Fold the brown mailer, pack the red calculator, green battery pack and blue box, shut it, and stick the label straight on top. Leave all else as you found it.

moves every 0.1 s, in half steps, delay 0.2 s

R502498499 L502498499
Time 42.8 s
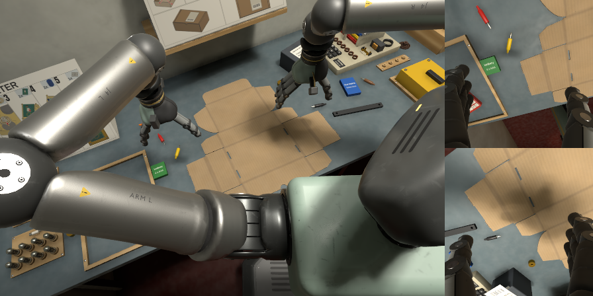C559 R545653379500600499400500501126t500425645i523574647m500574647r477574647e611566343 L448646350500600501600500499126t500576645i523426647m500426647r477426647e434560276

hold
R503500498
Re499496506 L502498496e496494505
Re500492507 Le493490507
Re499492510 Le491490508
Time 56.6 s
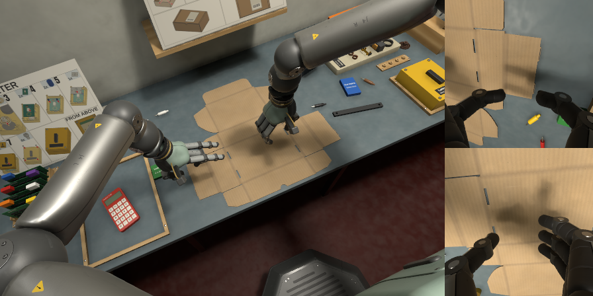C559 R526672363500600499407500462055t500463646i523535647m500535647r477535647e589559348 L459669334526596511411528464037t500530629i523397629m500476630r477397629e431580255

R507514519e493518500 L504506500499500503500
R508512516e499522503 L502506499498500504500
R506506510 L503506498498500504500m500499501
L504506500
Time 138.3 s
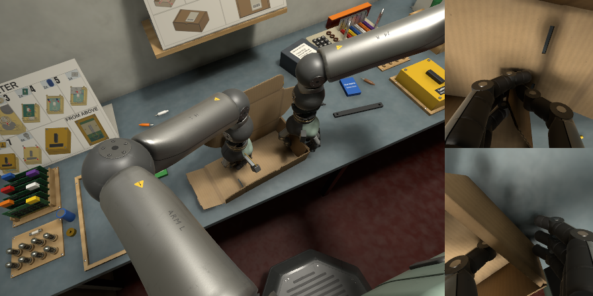C559 R543683357504600499599495486043t500469644i523529647m500529647r477526645e605576354 L492685347492599513416501445000t500504643i523506641m500489648r477499644e454582288

R503496489499504498500t500488500r500510501
R503496486499504498500t500492500r500508501
R503494486499504498500t500495500i500499500m500499500r500502501
R502494485498514497500t500500501i500499500m500499500r500500501
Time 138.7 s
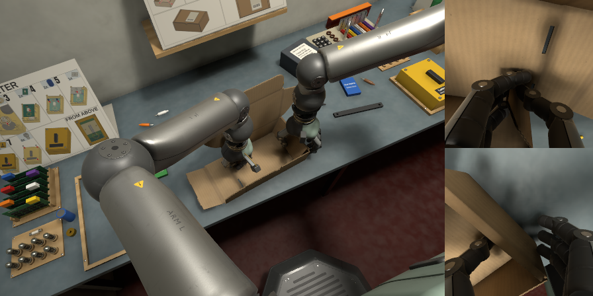C559 R543682356504600500599496484058t500458644i523534647m500534647r477532645e605576354 L492685347492599513416501445000t500504643i523506641m500489648r477499644e454582288

R499492484499528494500t500509500i500496499m500497499r500496500e477490498
R496494486497524492500t500511500m500497500e471482492
R495496492497512492500t500508500m500498500r500498500e471492495
R496498498499504494500t500506500i500497500m500497500r500497500e477496493
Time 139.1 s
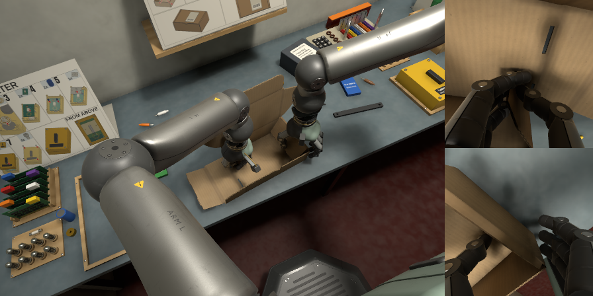C559 R543681352507600498596493473064t500453645i523535647m500535646r477536646e603575354 L492685347492599513416501445000t500504643i523506641m500489648r477499644e454582288

R497498499499502494500t500505500i500497500m500497500r500496500e475494494
R498500501t500505500i500496500m500496500e478486495
R498500504498500497500t500506500i500496500m500495500r500495500e481490496
R496498505t500507499i500496500m500494500r500494500e486494497
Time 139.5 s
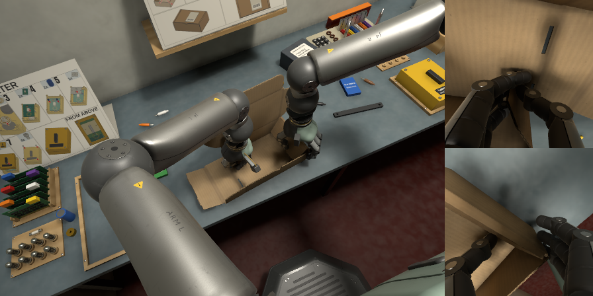C559 R542680351511599496594488468055t500460645i523532646m500533646r477534646e598573353 L492685347493599513416501445000t500504643i523506641m500489648r477499644e454582288

Rt500507499i500496500m500493499r500492499e493494500
Rt500508499i500496500m500491499r500491499
Rt500508499i500495500m500490499r500490499
Rt500508499i500495500m500488498r500490499
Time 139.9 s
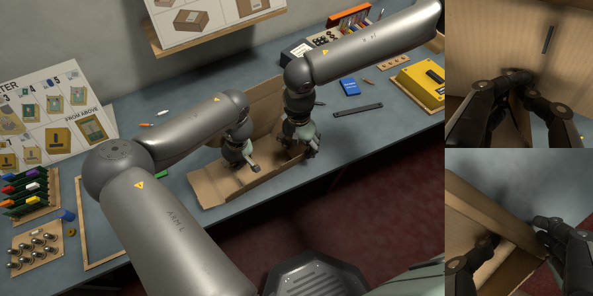C559 R542680351513599495594486468048t500465645i523527646m500531647r477532647e595571352 L492685347492599513416501445000t500504643i523506641m500489648r477499644e454582288

R498500501t500508498i500495499m500487497r500490498
Rt500509498i500494499m500488498r500490498
Rt500509498i500494499m500488498r500491498
Rt500505500i500497500m500489498r500492499
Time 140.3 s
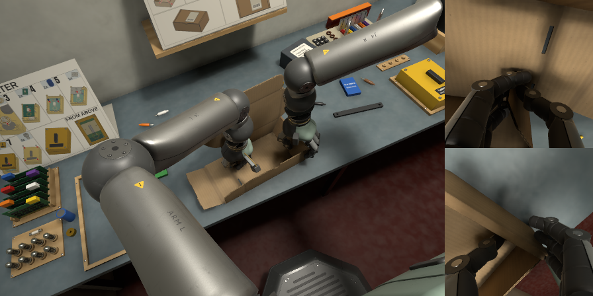C559 R542680351513599495594486468040t500471644i523522646m500529647r477527646e595571352 L492685347492599513416501445000t500504643i523506641m500489648r477499644e454582288

Rt500500501i500500501m500491498r500494499
Rt500497501i500503501m500492499r500495500
Rm500494499r500497500
R497502499501502502500t500499500i500500499m500498500r500499500
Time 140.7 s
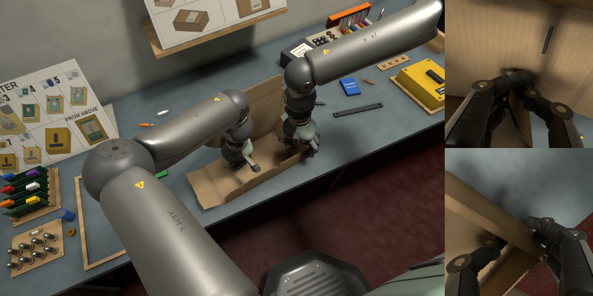C559 R543680352514599495594485468033t500476643i523517645m500527647r477525646e595571352 L492685347492599513417501445000t500504643i523506641m500489648r477499644e454582288

R499504498502504503500t500502500i500498500m500499500r500499500
R502508499501504506500
R502510499501504506500t500498501i500501501m500498499
R503508498503504505500t500501500i500501500m500496499r500497499
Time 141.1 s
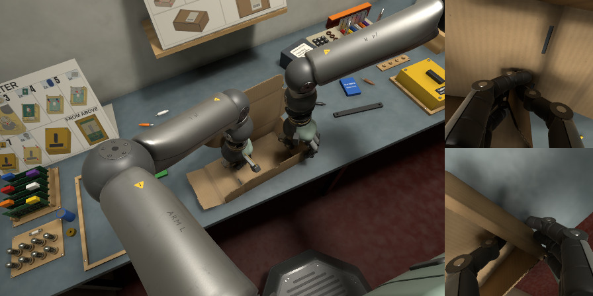C559 R542680352513599496593487467036t500474644i523518645m500528647r477526647e596571352 L492685347492599513416501445000t500504643i523506641m500489648r477499644e454582288

R505506497501504506500t500511497i500495498m500490497r500491497
R508506497503504508500t500522492i500490496m500486496r500486496
R508506497504502510500t500525490i500488496m500485496r500485496
R506504499505502511500t500521491i500490497m500485496r500486496
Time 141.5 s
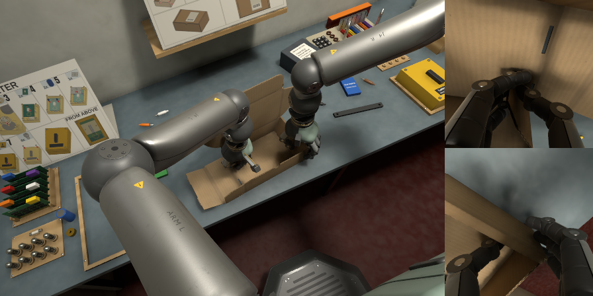C559 R543681351509600497593490465035t500475644i523518646m500528647r477525647e600571353 L492685347492599513416501445000t500504643i523506641m500489648r477499644e454582288

R505504497505502511500t500514494i500492498m500485496r500485496
R503504498503502508500 L500512496
R502504499502502503500t500514494i500496500m500486497 L500508496
R502504499502502503500t500516493m500486497 L500504496
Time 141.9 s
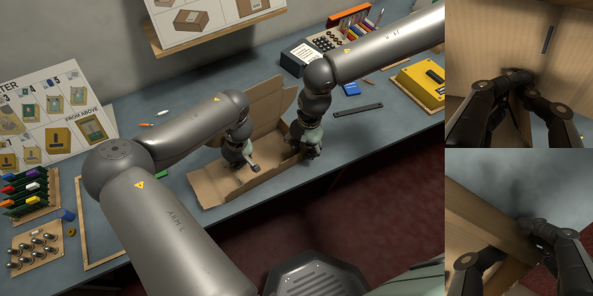C559 R544682351502600499593498463015t500488640i523507642m500521645r477518645e606572355 L492685347492599513416501445000t500504643i523506641m500489648r477499644e454582288

L501502497
R502504499502502503500i500498500r500487497
R502504499502504503500
hold
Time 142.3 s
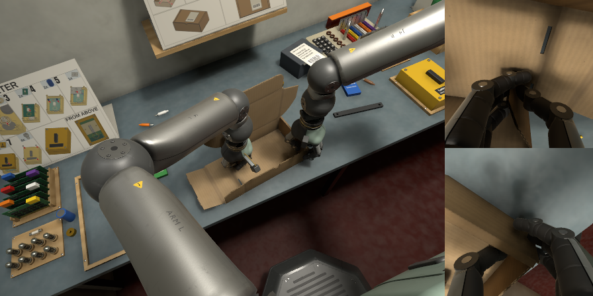C559 R545682351500600500593500464015t500487641i523502642m500519645r477517645e608571355 L491685347492599512416501445000t500504643i523506641m500488648r477499644e454582288

hold
R500508500498502497500 L501500497
R500508500496502490500
R498510501497502488500 L502500499
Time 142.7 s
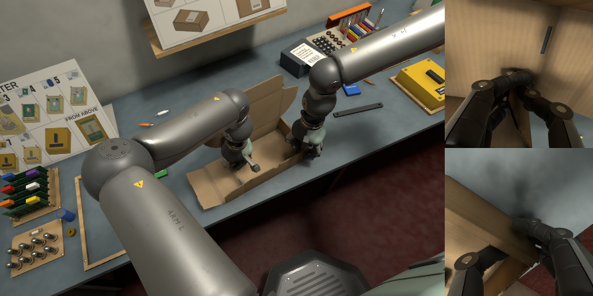C559 R545682351499600501593501463015t500487642i523500642m500519645r477517646e609571355 L491685347492599512416500445000t500504643i523506641m500488648r477499644e454582288

R499512503497502488500t500517492m500485496r500486495
R501512502495502489500
R501514502495504489500
R501516502497504488500t500514494m500484495
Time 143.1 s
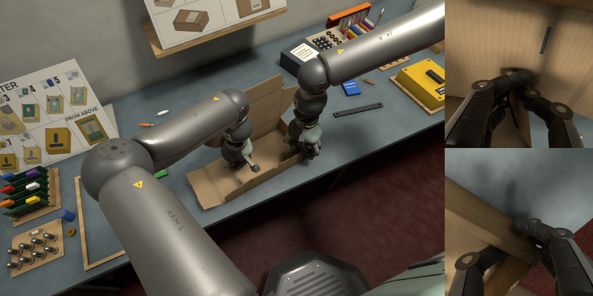C559 R544682351507600497593492464014t500488641i523500642m500520646r477517646e602572354 L491685347492599512416500445000t500504643i523506641m500489648r477498644e454582288

R503516501497502488500
Rt500515493m500485495r500486495
R506514501499504498500
R506514501
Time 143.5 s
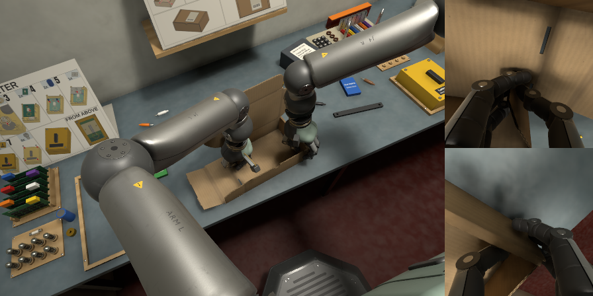C559 R544682351516598494592482465013t500490641i523500642m500521646r477518646e595572352 L491685347492599512416500445000t500504643i523506641m500489648r477498644e454582289

hold
Rt500510495m500488497r500489497
R504510500t500503499m500496499r500496499 L502504499
R502508499500502500500t500499500m500500501r500500501 L502508499
R500506500i500501500m500501500r500501500 L502510499
